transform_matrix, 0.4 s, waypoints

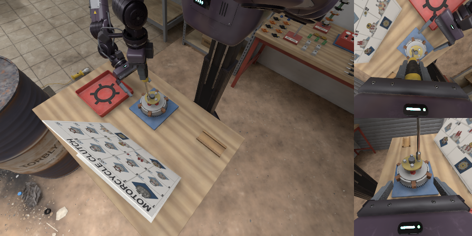R 340 -178 937, 0 84 -54, 100 0 0, 110. L 365 -93 1109, 0 0 -100, -76 -65 0, 29. Base. Camera 611 255 1539, -38 -28 -88, -65 76 4
right matrix: 0.000 1.000 0.002 0.340 0.540 -0.001 0.841 -0.178 0.841 0.001 -0.540 0.937; gripper: 0.110
left matrix: 0.648 -0.762 -0.004 0.365 -0.762 -0.648 0.004 -0.093 -0.006 0.001 -1.000 1.109; gripper: 0.029
base: 0.000 0.000 0.000

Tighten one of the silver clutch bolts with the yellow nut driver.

right matrix: 0.001 1.000 0.001 0.341 0.540 -0.002 0.842 -0.179 0.842 0.000 -0.540 0.936
left matrix: 0.706 -0.708 -0.008 0.367 -0.708 -0.706 0.005 -0.095 -0.009 0.002 -1.000 1.109; gripper: 0.000
